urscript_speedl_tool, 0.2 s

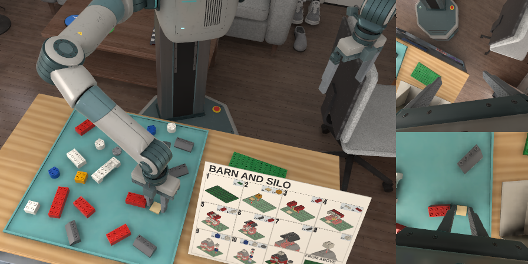R -65 1040 525, 0 100 0, 90 0 -43, 38. L 484 776 817, 0 100 0, 92 0 40, 128. Base. Camera 1064, 5 79 61, 100 -6 0

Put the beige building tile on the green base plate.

speedl(in_tool([0.004, 0.002, 0.016, 0.00, 0.00, 0.00]), a=5) # right
rq_move(180) # right
speedl(in_tool([0.000, 0.000, 0.000, 0.00, 0.00, 0.00]), a=5) # left
rq_move(0) # left
set_base([0.000, 0.000, 0.00])
